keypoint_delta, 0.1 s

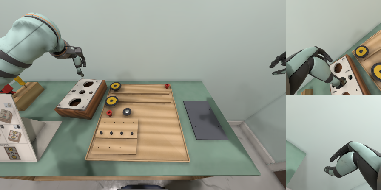R 473 199 315, 6 94 34, 18 -34 92, 9, tips 13 24 104, 13 55 106, 5 37 62. L -272 259 398, 1 100 -1, 13 -1 -99, 30, tips 14 -8 104, 13 -66 92, 5 -37 63. Base. Head 0 33. Camera 514, 0 73 68, 100 0 0

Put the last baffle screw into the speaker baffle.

R500500500500502496502499504t500499500i500500500m500500500 L490536539501500506497499496t499500488i502511500m501501500 B500500500 E500500
